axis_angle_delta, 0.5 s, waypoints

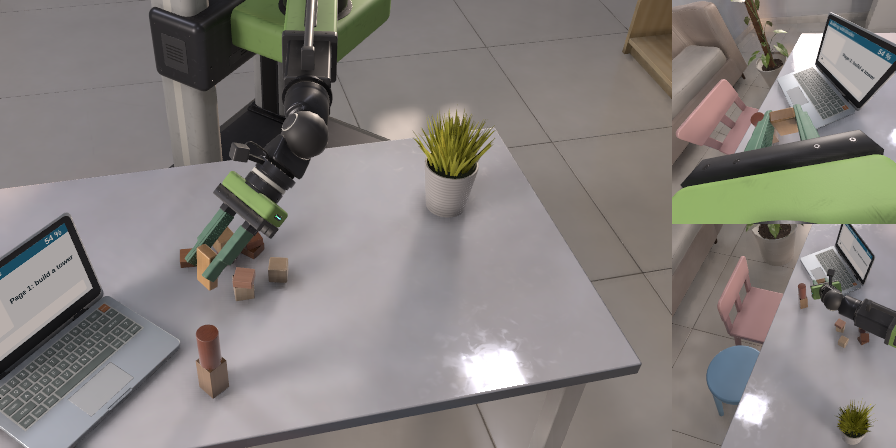R 313 -728 704, -22 -78 -58, -96 27 1, 34. Camera 931 -1381 1622, -37 63 -68, 85 53 3

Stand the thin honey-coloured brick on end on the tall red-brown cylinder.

position: 4.6 -6.4 -0.2; rotation: 0.02 -0.04 1.00 14.3; gripper: 0.0
